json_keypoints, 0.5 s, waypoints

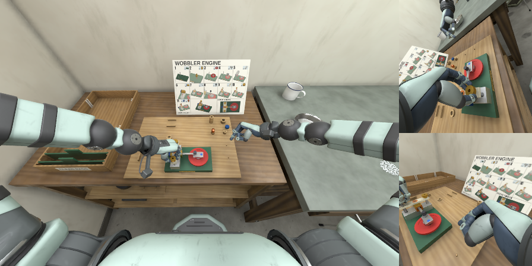R 443 -139 140, -25 68 -69, 94 35 0, 0, tips 18 37 68, 14 41 105, 5 37 62, -9 34 56. L 365 104 119, -3 0 -100, -58 82 2, 17, tips 13 -24 104, 20 -54 105, 5 -54 105, -9 -36 47. Base. Head 0 53. Camera 128 -1 596, 60 0 -80, 0 -100 0
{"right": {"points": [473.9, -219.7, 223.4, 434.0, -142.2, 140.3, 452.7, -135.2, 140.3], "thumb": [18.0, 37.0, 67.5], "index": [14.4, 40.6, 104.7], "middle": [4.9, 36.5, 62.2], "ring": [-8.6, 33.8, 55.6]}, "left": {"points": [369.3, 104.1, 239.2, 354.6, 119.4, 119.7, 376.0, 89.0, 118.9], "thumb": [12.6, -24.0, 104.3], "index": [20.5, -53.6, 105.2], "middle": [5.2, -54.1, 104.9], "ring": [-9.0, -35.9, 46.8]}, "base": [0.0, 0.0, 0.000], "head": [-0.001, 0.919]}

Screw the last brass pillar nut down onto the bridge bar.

{"right": {"points": [473.8, -219.3, 223.5, 433.9, -141.9, 140.3, 452.7, -134.8, 140.3], "thumb": [17.6, 37.1, 67.3], "index": [13.9, 40.6, 105.1], "middle": [5.3, 36.3, 62.7], "ring": [-8.6, 33.8, 55.5]}, "left": {"points": [368.5, 104.1, 236.1, 359.6, 114.2, 116.3, 370.4, 95.0, 115.9], "thumb": [14.6, -33.9, 102.3], "index": [19.0, -47.8, 103.5], "middle": [5.1, -50.6, 103.0], "ring": [-9.0, -35.9, 47.6]}}
